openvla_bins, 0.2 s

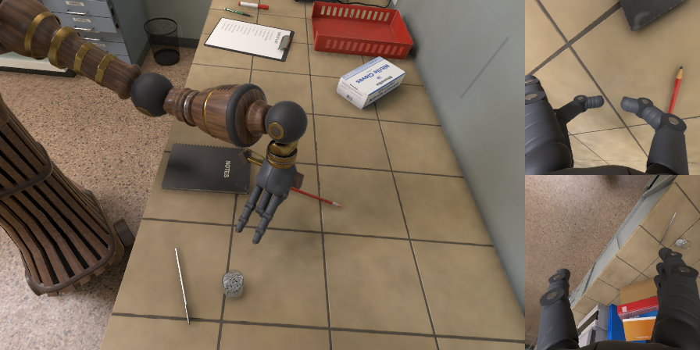R -363 130 196, -8 58 81, 79 -46 40, 126, tips 0 -75 145, 23 74 147, 0 74 147, -23 74 147. L 26 78 685, -7 74 67, 57 -52 64, 22, tips 0 21 129, 23 -101 131, 0 -19 130, -23 -102 129. Camera 636, 8 -58 -81

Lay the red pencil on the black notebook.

128 128 128 128 128 128 255 128 128 128 128 128 128 128 128 128 128 128 128 160 113 144 135 123 106 45 128 128 128 128 128 128 128 128 128 128 128 128
